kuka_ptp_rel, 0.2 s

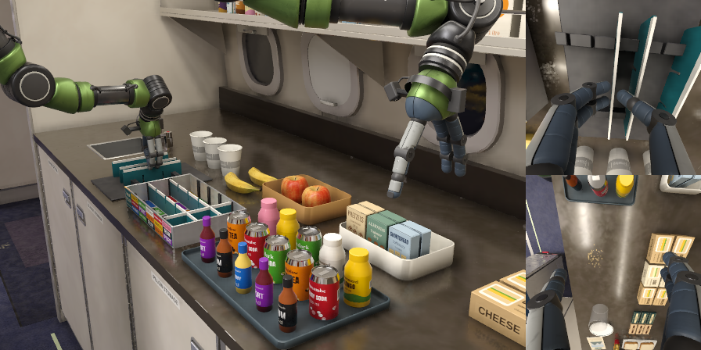R joints 46 72 12 -30 -112 -51, 501 -733 305, 0 0 -100, 100 0 0, 126, tips 0 -75 146, 12 74 147, -12 74 147. L joints -1 24 61 -40 -81 -94, 620 278 61, -1 0 -100, 16 99 0, 8, tips 0 13 146, 12 -12 146, -12 -12 146. Torso joints 836. Base. Camera -192 -1174 579, 62 72 -32, 76 -65 -1

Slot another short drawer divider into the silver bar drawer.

L: PTP_REL {A1 -0.02, A2 0.14, A3 -0.51, A4 -0.04, A5 0.26, A6 0.25}
